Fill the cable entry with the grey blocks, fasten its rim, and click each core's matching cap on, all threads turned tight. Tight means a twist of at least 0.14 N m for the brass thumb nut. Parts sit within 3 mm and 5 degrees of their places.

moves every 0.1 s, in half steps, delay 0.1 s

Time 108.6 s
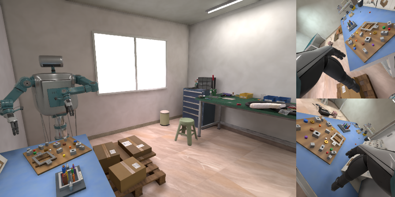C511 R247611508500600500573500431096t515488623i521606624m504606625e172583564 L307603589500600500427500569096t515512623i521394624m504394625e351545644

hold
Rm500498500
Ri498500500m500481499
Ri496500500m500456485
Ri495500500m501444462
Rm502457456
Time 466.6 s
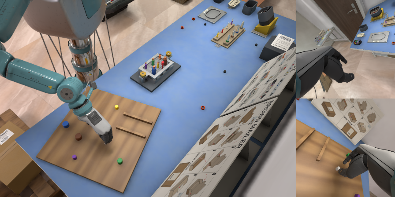C551 R460700363500600500574500433010t515529624i515565626m507544574e376627398 L525652625500600500405500469026t515482624i515425625m507457574e438593654

R500530500500498500500
R500536500
R500532500
R500520500
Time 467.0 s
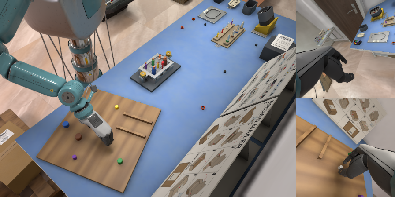C551 R460705363500600500575500434010t515529624i515565626m507544574e377629398 L525652625500600500405500469026t515482624i515425625m507457574e438593654

hold
hold
Rt500503500i501495499
Rt500505500i501493500
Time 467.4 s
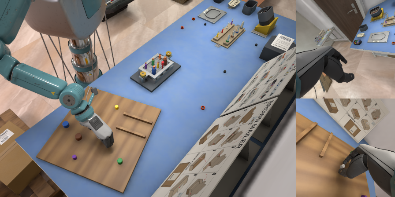C551 R460707363500600500575500434010t515529624i515565626m507544574e378631399 L525652625500600500405500469026t515482624i515425625m507457574e438593654

hold
Rt500504500i500495500
Rt500504500i501493500
Rt499502500i500495500
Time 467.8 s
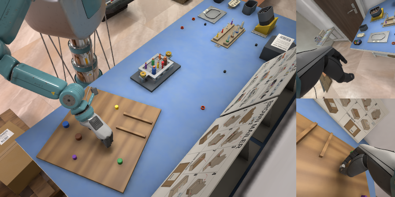C551 R460707363500600500575500434002t515534624i516558626m507544574e378631399 L525652625500600500405500469026t515482624i515425625m507457574e438593654

Rt500503499i501495498
Rt501505498i501494497m500500497
Rt501508498
Rt501509498i501493498m500500497
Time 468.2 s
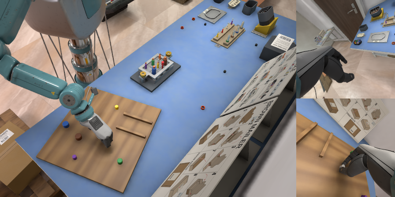C551 R460707363500600500575500434001t515534624i516556626m507544572e378631399 L525652625500600500405500469026t515482624i515425625m507457574e438593654

Rm500500497
hold
Rt500507498i501492498m500500497
hold
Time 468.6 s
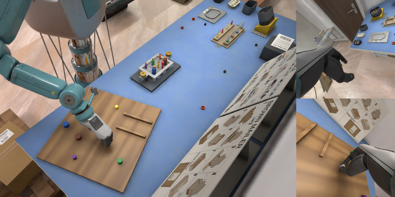C551 R460707363500600500575500434000t516535625i516557626m507544569e378631399 L525652625500600500405500469026t515482624i515425625m507457574e438593654

hold
R500496500
R500488500
R500466500
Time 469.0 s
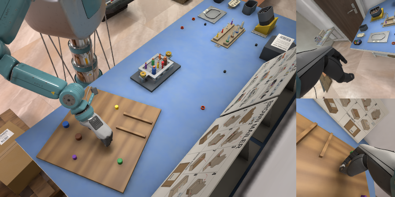C551 R460706363500600500575500434000t516535625i516557626m507544567e377631399 L525652625500600500405500469026t515482624i515425625m507457574e438593654

R502444506
R520432537e492476492
R538436572e504490494
R552454599e522506493
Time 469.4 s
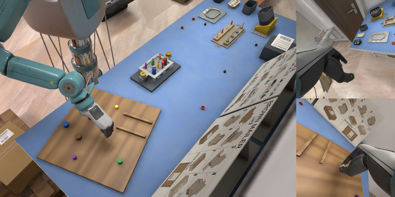C551 R463695368500600500575500434000t515535625i516557626m507544567e375626397 L525652625500600500405500469026t515482624i515425625m507457574e438593654

R559476615500498500500
R561486619500484500500
R561488619502466500500
R558490613502440500500
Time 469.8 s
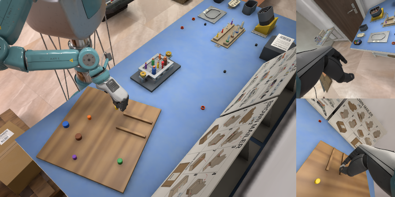C551 R475689393500600499580500440000t515535625i516557626m507544567e382629396 L525652625500600500405500469026t515482624i515425625m507457574e438594654

R554490605502418500500
R547492595502406500500
R543492586502404500500
R542492578502406500500
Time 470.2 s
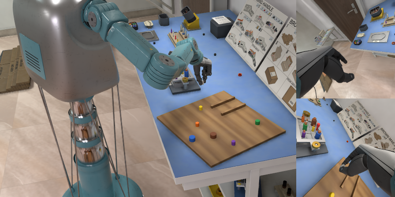C531 R541711625500600499567501574000t515535625i516557626m507544567e499652539 L402675787500600500464500407026t515482624i515425625m507457574e325617738

R469492579501406501500
R468494578503406500500
R468492578504406502500
R466492579501406501500
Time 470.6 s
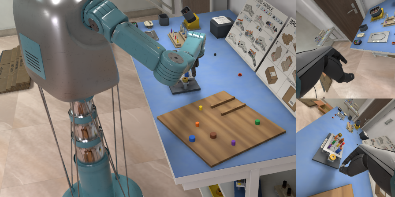C531 R534710641500600499504501600000t515535625i516557626m507544567e507655550 L402675787500600500464500407026t515482624i515425625m507457574e325617738

R465490580501406501500
R463490584503406500500
R463492587501406499500
R458494594500410500500
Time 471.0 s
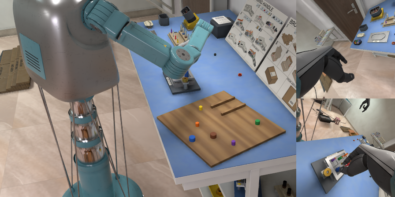C531 R526708659500600500439500579000t515535625i516557626m507544567e514663574 L402675787500600500464500407026t515482624i515425625m507457574e325618738

R458496594500418500500
R468512569500440500500
R481528539501464499500
R492522515501484499500
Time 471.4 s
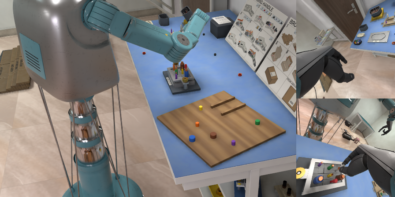C531 R518709676499600500407499538000t515535625i516557626m507544567e516662604 L402676788500600500464500407026t515482624i515425625m507457574e325617738

R498508504
hold
hold
hold
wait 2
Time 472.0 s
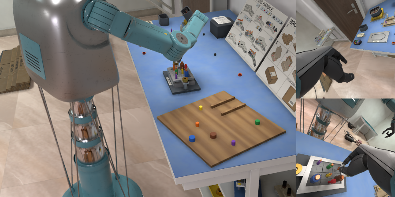C531 R518711677500600500406500534000t515535625i516557626m507544567e515662608 L402675787500600500464500407026t515482624i515425625m507457574e325617738

R501502501497500500500
R501504501
R501510501499500501500
R500518500
R500520500
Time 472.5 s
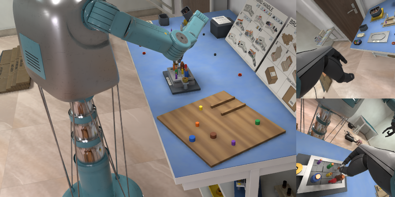C531 R518712677499600499406500534000t515535625i516557626m507544567e515662609 L402676787500600500464500407026t515482624i515425625m507457574e325617738

R500520500
R500520500
R500518500
R501512499
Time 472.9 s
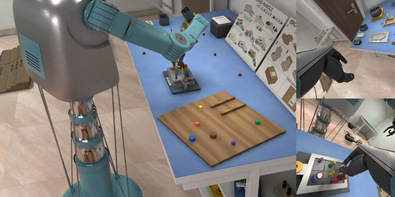C531 R518716677499600499406499534000t515535624i516557626m507544567e514663610 L402675787500600500464500407026t515482624i515425625m507457574e325617738

hold
hold
hold
hold
Rt500503499i501496499
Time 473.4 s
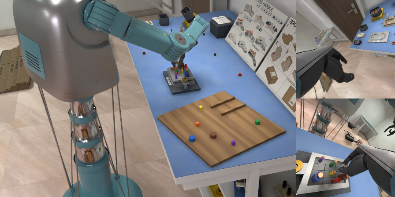C531 R518717677499600499406499534000t515535624i516557626m507544567e513664610 L402676787500600500464500407026t515482624i515425625m507457574e325617738

R501500499t500499500i500499500
Ri500501500
R500498500t500498500i500502500
R500488500t500498500
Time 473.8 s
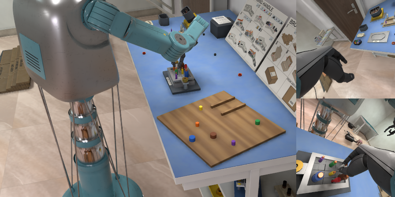C531 R518717677499600499406499534002t515534625i516558627m507544567e513663610 L402676787500600500464500407026t515482624i515425625m507457574e325617738

R500478500t500497500i499503500
R500472500501502499500t500492500i499509499m500500502
R500472497t500494500i499508499m500501503
R502472482501500499500t500497500m500501504
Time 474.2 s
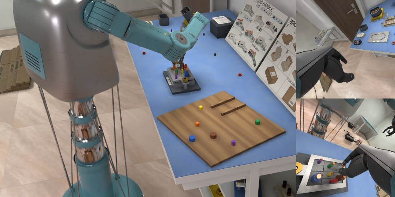C531 R518712677500600499406500535010t515529625i515563626m507544568e514663609 L402676787500600500464500407026t515482624i515425625m507457574e325617738

R506474459500498500500i500502500m500500502
R510488424500496500500m499500502
R514502393501494501500m499500502
R516508375501492501500
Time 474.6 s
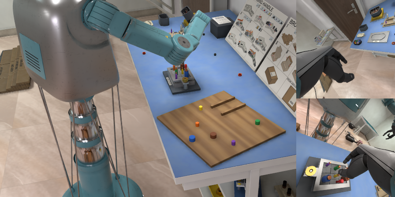C531 R520709665501600500406501533013t515527625i515567626m506544571e516662599 L402676787500600500464500407026t515482624i515425625m507457574e325617738

R515512370499490501500m500500502
R515514370499490501500
R517512369499490501500
R517512369499488501500m500499501e488462403
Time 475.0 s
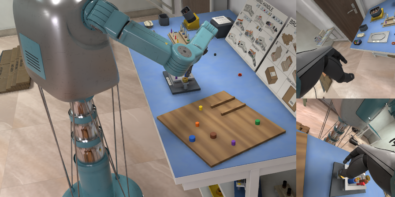C531 R523711638500600500404500527013t515527625i515567626m506544574e516661576 L402676787500600500464500407026t515482624i515425625m507457574e325617738

R517514369500488500500
R517514369500490500500
R515512370499490501500
R516512372499490501500
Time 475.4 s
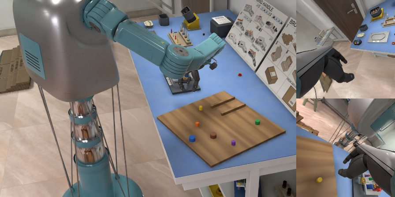C531 R527714609500600501402500519013t515527625i515567626m506543574e512652555 L402676787500600500464500407026t515482624i515425625m507457574e325617738

R516514372497490500500
R518516376499492499500
R514520390500492500500
R509532427
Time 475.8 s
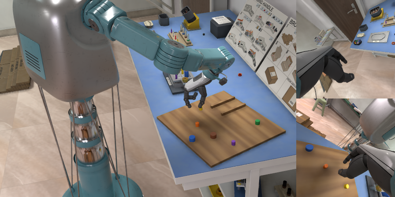C531 R530717582500600500401500512013t515527625i515567626m506543574e508641543 L402675787500600500464500407026t515482624i515425625m507457574e325617738

R503540465
R501530489
hold
hold
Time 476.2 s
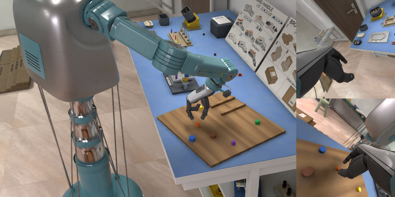C531 R531723575500600500401500511013t515527625i515567626m506543574e507641541 L402676787500600500464500407026t515482624i515425625m507457574e325617738

hold
hold
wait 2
R501514501499498499500
R500530503
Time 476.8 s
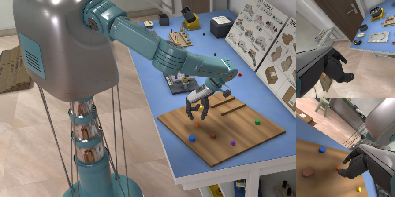C531 R531724575500600500401500511013t515527625i515567626m506543574e507641541 L402675787500600500464500407026t515482624i515425625m507457574e325617738

R500536503
R500532500
R500520500
hold
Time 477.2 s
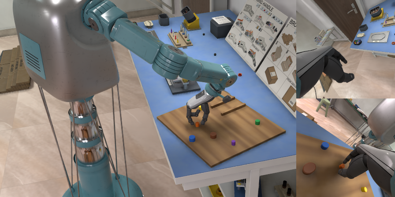C531 R531730576500600500400500510013t515527625i515567626m506543574e507646544 L402676787500600500464500407026t515482624i515425625m507457574e325617738

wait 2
Rt500506500i500493500
hold
Ri500493500
Rt500505500i501493500
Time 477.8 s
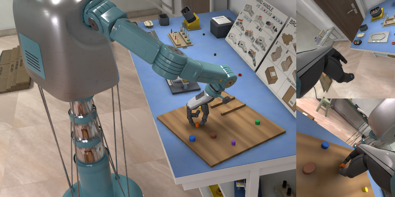C531 R531731576500600499400500510007t515531625i515563626m506543574e507647544 L402675787500600500464500407026t515482624i515425625m507457574e325617738

Rt500505500i501493500
Rt500502499i501496499
Rt500505498i501493497m500500498
Ri501494497m500500497
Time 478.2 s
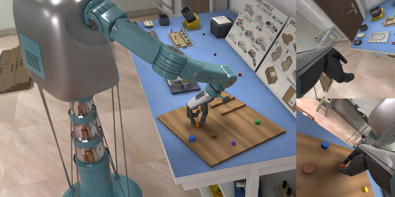C531 R531731576500600499400500510003t515533625i516559627m506543574e507647544 L402676787500600500464500407026t515482624i515425625m507457574e325617738

Rt501509498i501492498m500500497
Rm500500497
hold
Rt501507498m500500497
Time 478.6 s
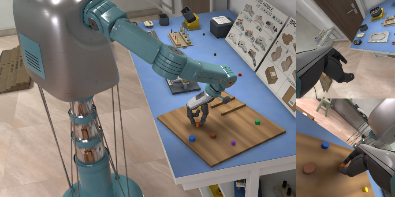C531 R531731576500600499400500510002t515534625i516558626m506543571e507647544 L402675787500600500464500407026t515482624i515425625m507457574e325617738

hold
Rm500500497
R500498500
R500492500
R500476500
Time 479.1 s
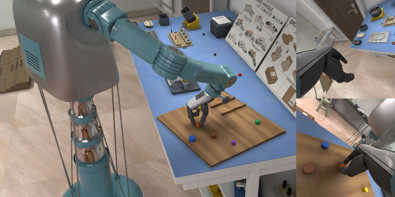C531 R531731576500600499400500510002t515533625i516558626m506543567e507647544 L402675787500600500464500407026t515482624i515425625m507457574e325617738

R500450500
R496434525501498501500
R489432569501496501500
R485446608501494501500
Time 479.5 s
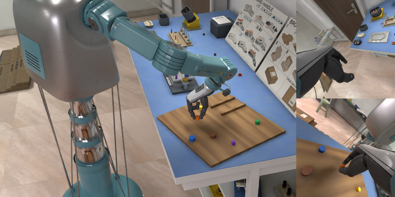C531 R531721577500600500400500509002t515533625i516558626m506543567e507641541 L402675787500600500464500407026t515482624i515425625m507457574e325617738

R481468631500492500500e526548555
R479482641500490500500
R479486643500488500500
R480488642501488501500
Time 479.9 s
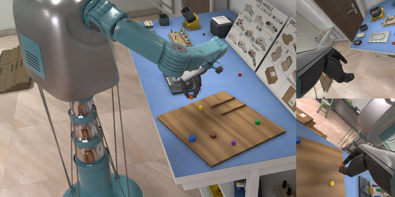C531 R527713604500600500400500503002t515533625i516558626m506543567e512650552 L402675787500600500464500407026t515482624i515425625m507457574e325617738

R480488642501488501500e531534615
R477488642500488500500e531514621
R477486642500488500500e525500626
R479486641500490500500e513498634
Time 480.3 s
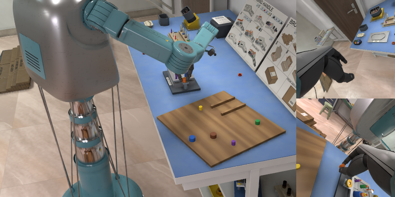C531 R522710634500600499400500494002t515533625i516558626m506543567e518658577 L402676787500600500464500407026t515482624i515425625m507457574e325617738

R480488642501490499500e499494639
R477490639501490499500e491480640
R479490635501492499500e480470639
R483500610501494499500e470476619
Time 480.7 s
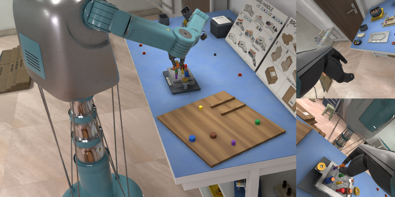C531 R517708664500600499401499486002t515533625i516558626m506543567e519656607 L402675787500600500464500407026t515482624i515425625m507457574e325617738

R488520570503496500500e469490582
R494528532e482498543
R501516510501500499500e492502515
R501504501
